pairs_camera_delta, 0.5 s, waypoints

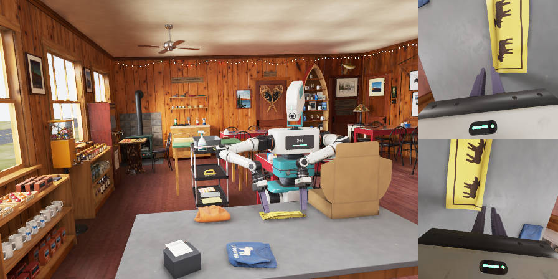R 321 399 1532, 22 95 -22, 11 -25 -96, 16. L 535 388 1557, -6 96 -26, -10 25 96, 16. Base. Camera 672, -4 -99 -13

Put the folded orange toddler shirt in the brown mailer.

R: position x=-135 y=-65 z=+10 rotation rx=+14.9 ry=-0.8 rz=+2.0 grip=+54 | L: position x=+8 y=-58 z=+30 rotation rx=+5.7 ry=-0.5 rz=+0.8 | base forward=+0 left=+0 turn_left=+0.0
